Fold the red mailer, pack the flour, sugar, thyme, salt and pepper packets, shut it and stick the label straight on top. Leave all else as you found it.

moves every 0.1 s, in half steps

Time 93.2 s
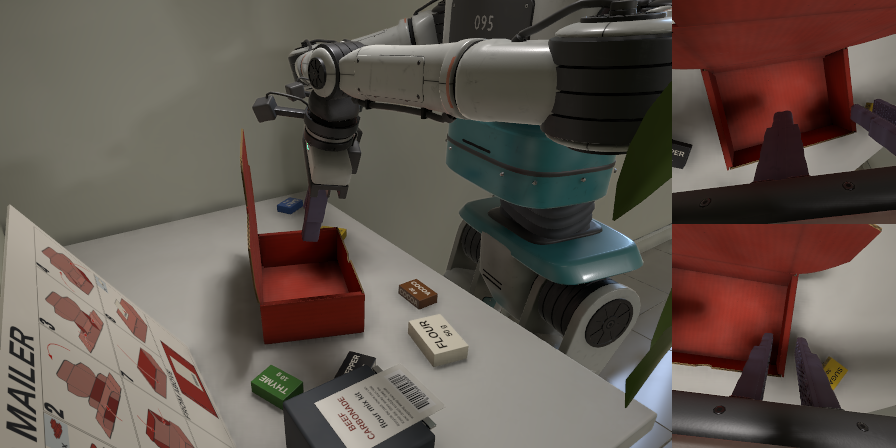C525 R491584446471596497482498598028e489529520 L493579412481594527487470595000e553510336

R541504451488534478540e495496458 L503474420500480486540
R553504433484546472540e499514450 L502464392500474480540
R557508429482550470540 L502462388500474478540
R557508431482550470500 L504464392498474480540
R559508433482548470500 L506468392498472480536
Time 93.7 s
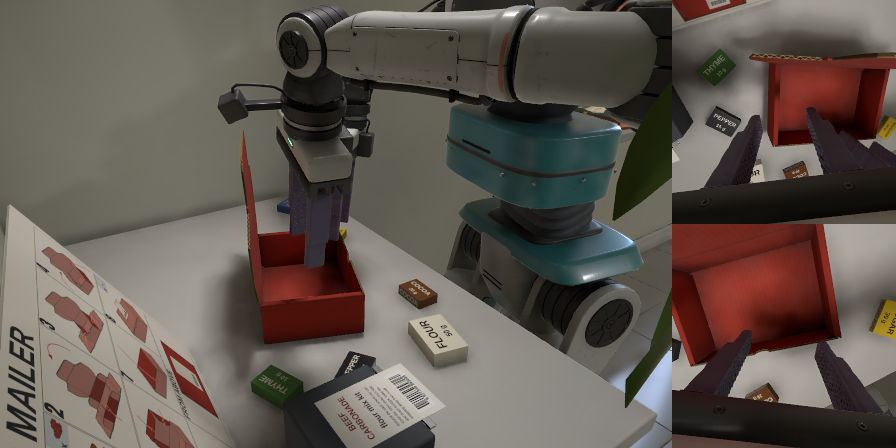C525 R504585430492599490524511596079e490533507 L494570386491597523461475589065e562506329

R559506433482548470500 L508482394498472478500
R557508431480550470500 L510500398498472478500
R557508433480550470500 L507526412498474480500
R557508433482550470500 L501546426500474480500e492508504
R557508431482550470500 L479560450498472480500
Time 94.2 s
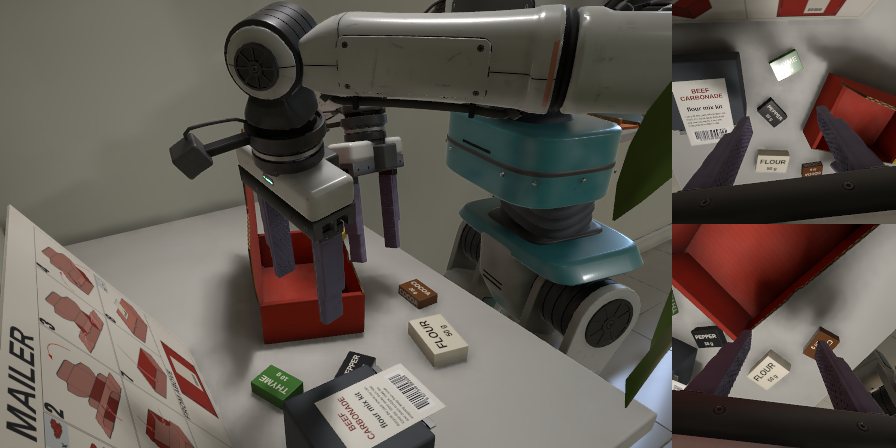C525 R520587411511595472568513572079e495544500 L495573361505597523436486575080e565506328

R555510433482548470500 L452566477498472480500
R551512441482546472500 L436564499498476480500
R547514449484542476500 L430558509498478484500
R537512461488530482500 L444546511498484488500
R522508478492518488500 L464530509498490494500
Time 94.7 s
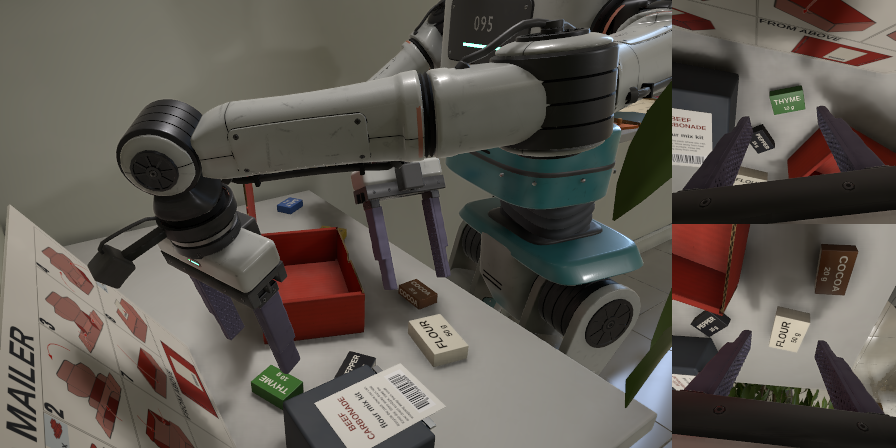C525 R533591396518587453592502538079e503557497 L481588359517595525420499560080e544514345

R510504490496508494500 L482514506
L492504502498498500500
hold
hold
R502506498500502500497
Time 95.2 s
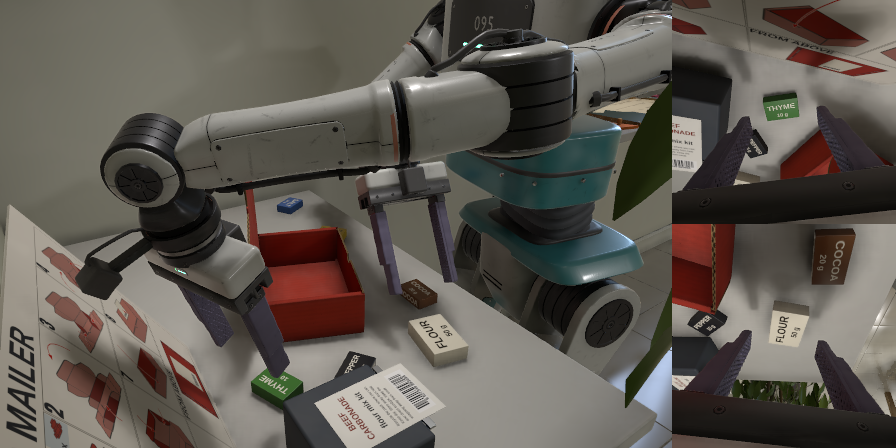C525 R535591395518585451594500535079e505558497 L478590359518595524418500558080e541515349

R510528486500502500496e518516492
R516552474500504500500
R518558470
R516550472500502500497
R510542478
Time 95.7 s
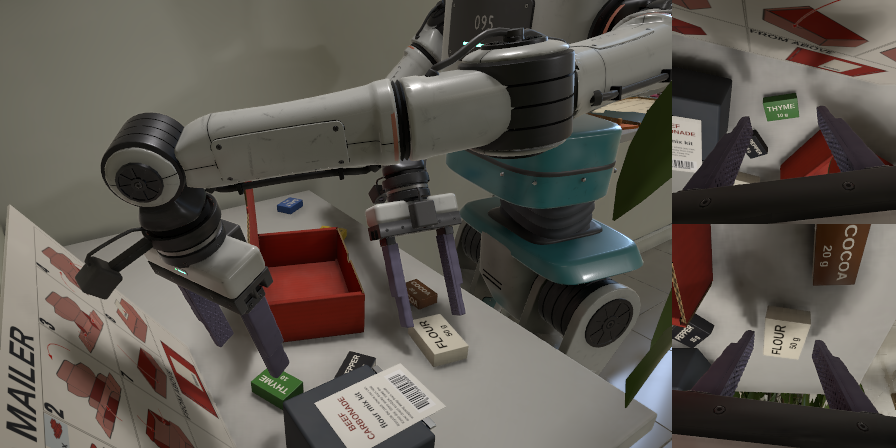C525 R538603389517585451595500532072e510563493 L478590359517595524418500558080e541515349

R508534482498500502497
R506522488
R502512492500500500497
hold
hold
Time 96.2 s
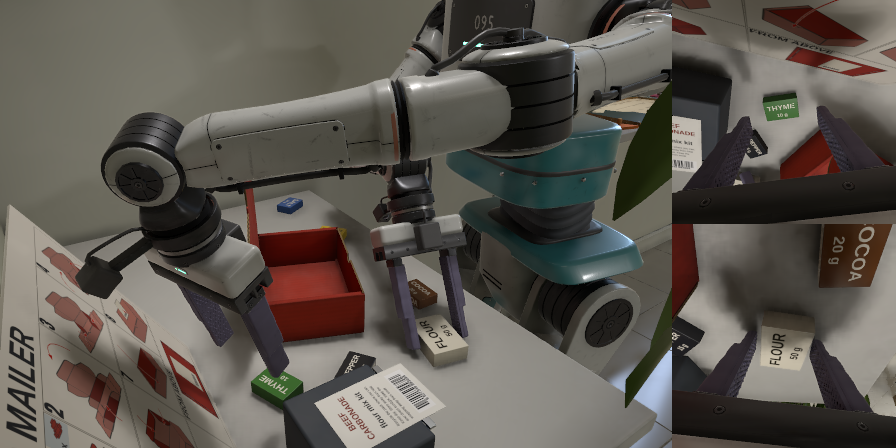C525 R539608386517585451595500533066e512564491 L478590359517595524418500558080e541515349

hold
R500500502500502500497
hold
R500500500500500500497
hold
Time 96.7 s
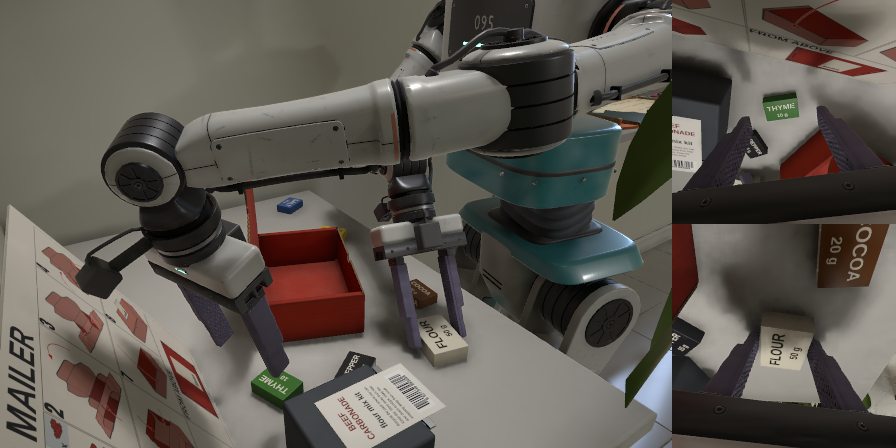C525 R539608386517585450595500532060e512564492 L478590359517595524418500558080e541515349

R500500500500500500497
hold
R502500500500500500497
hold
R500500500500500500497
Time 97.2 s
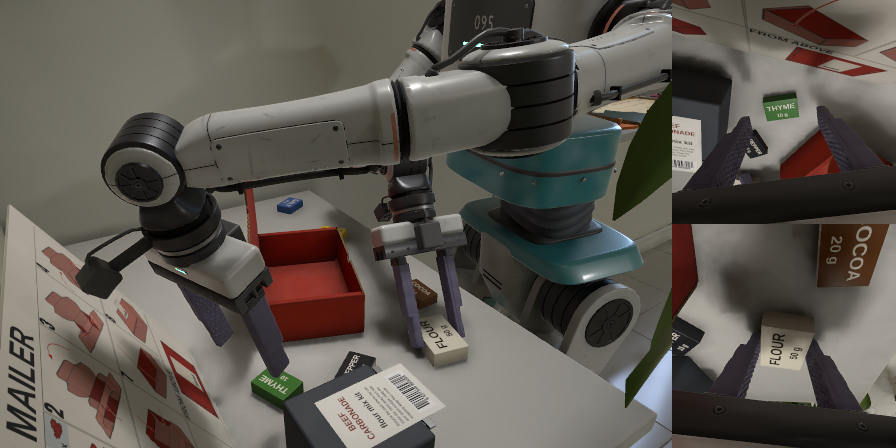C525 R539608386517585450595500532054e512564492 L478590359517595524418500558080e541515349

hold
hold
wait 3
R496476504
R488448510500504500500
R474434524500510500500
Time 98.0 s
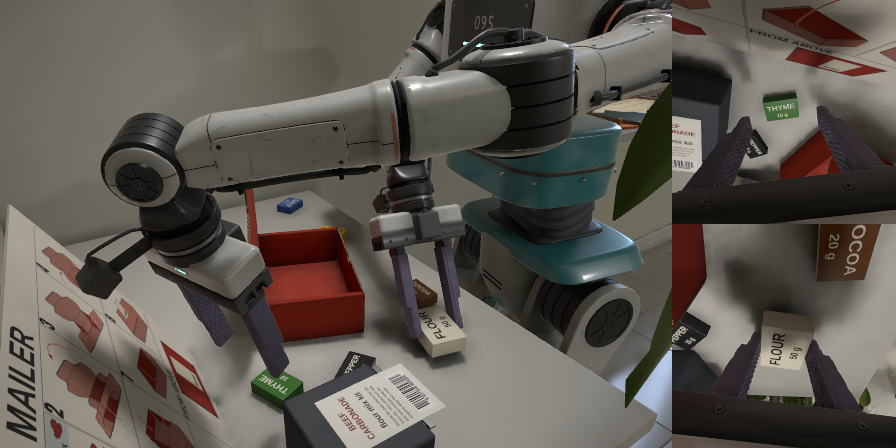C525 R538603387516585450595500531052e511563492 L478590359517595524418500558080e541515349

R459432539500516500500
R443430549500520500500
R431432553500522500500
R417442545500524500500
R407456535500524500500
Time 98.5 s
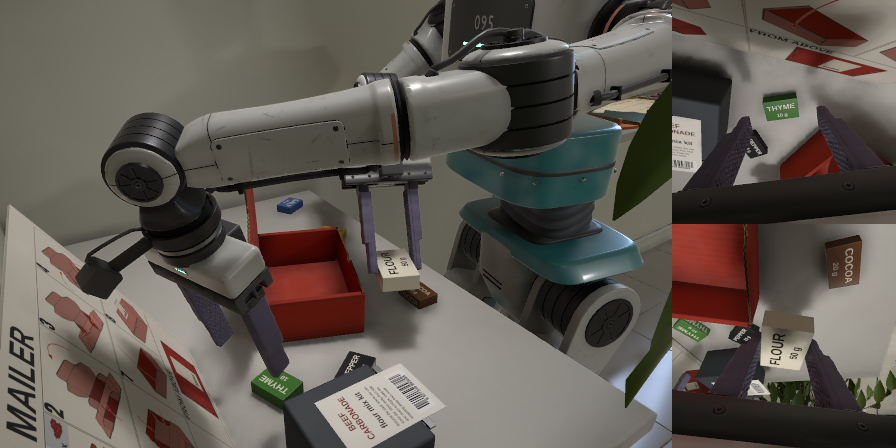C525 R524586398507585448599500515052e503557502 L478590359517595524418500558080e541515349

R398482528500524500500e489488534
R394506524502524500500
R400526520502524500500
R412532517500520500500
R440526513498514500500
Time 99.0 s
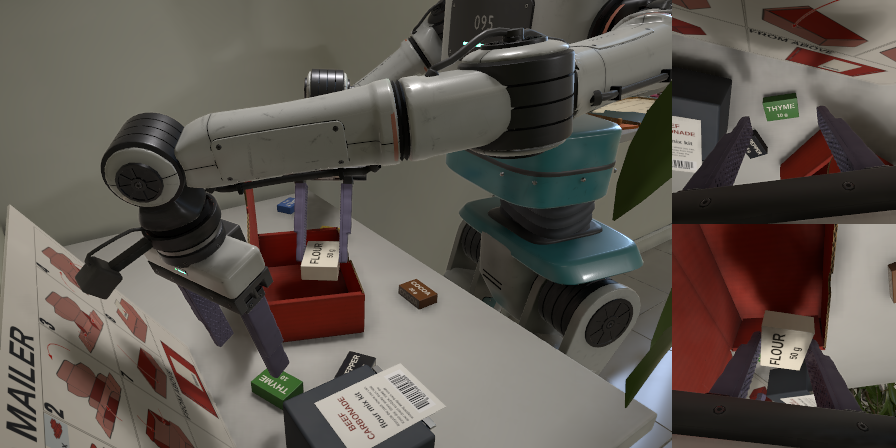C525 R495587406496585448600500491052e501555511 L478590359517595524418500558080e541515349

R466516509500508502500
R486508502500504502500
R496502500
hold
hold
hold
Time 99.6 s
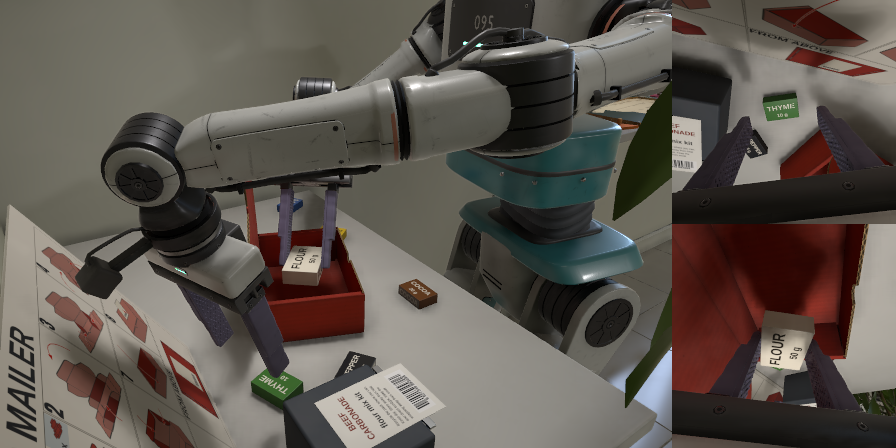C525 R491589407493585448599500487052e501555513 L478590359517595524418500558080e541515349

hold
hold
R502498498
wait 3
R500530502
R502562502
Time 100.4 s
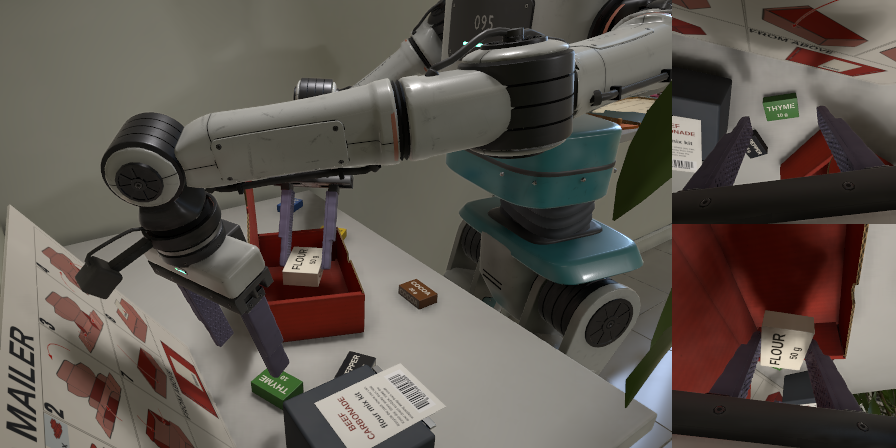C525 R491591406493585448599500487052e502556513 L478590359517595524418500558080e541515349

R502572502
R500562502
R500548502500498500500
R500534500
R500518500
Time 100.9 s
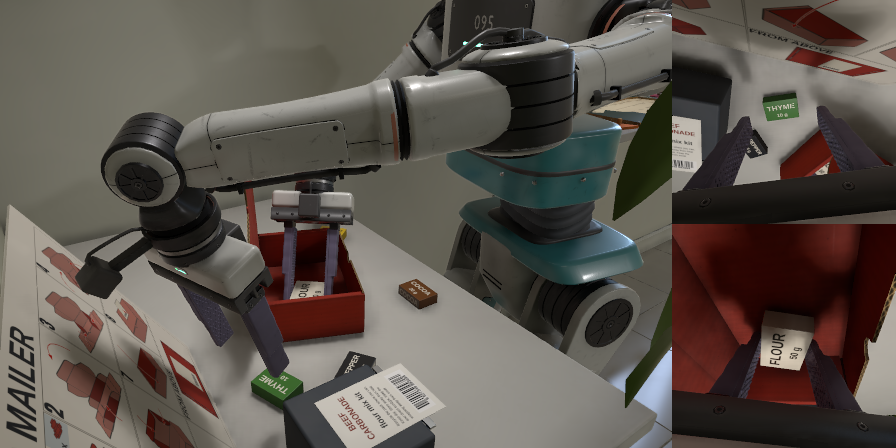C525 R491606407494585448599500488052e506561515 L478590359517595524418500558080e541515349

R500510500500500500514
hold
hold
hold
hold
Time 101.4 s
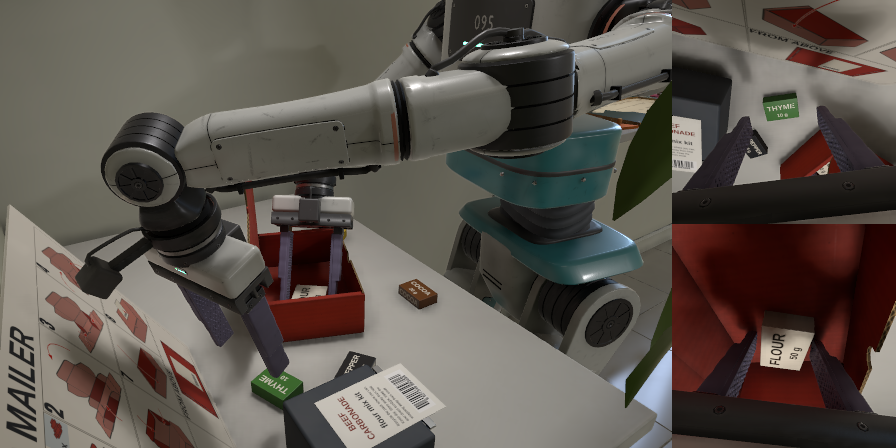C525 R491607407494585448599500488066e507561515 L478590359517595524418500558080e541515349

hold
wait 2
R500496500
R500476500
R500456500
R500446500
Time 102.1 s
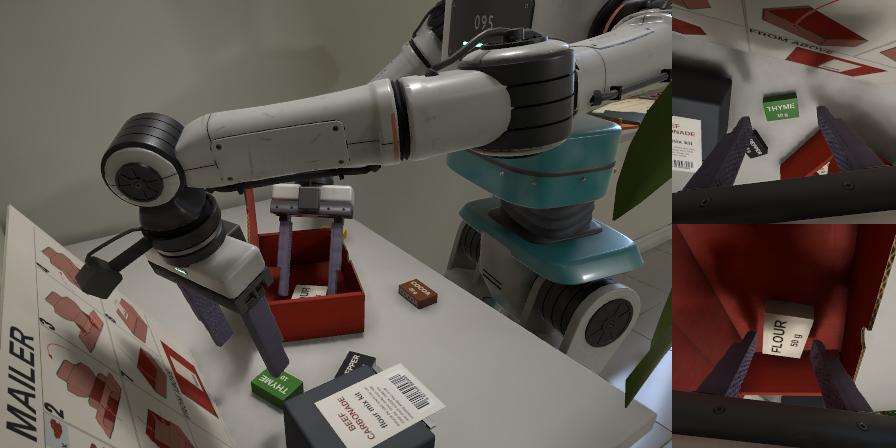C525 R491601407494585448599500488066e505560515 L478590359517595524418500558080e541515349

R500446500
R500450500
R502456500
R500470500
R500482498
